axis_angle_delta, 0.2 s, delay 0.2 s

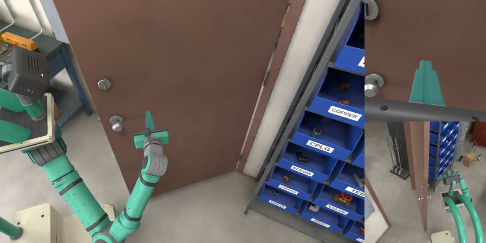R 479 21 1253, 14 98 -17, 99 -14 0, 0. Camera 390 -704 2091, 20 60 -78, 95 -32 -1

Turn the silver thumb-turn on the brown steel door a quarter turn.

position: 1.1 10.5 1.1; rotation: 0.43 0.03 0.90 2.8; gripper: 0.0
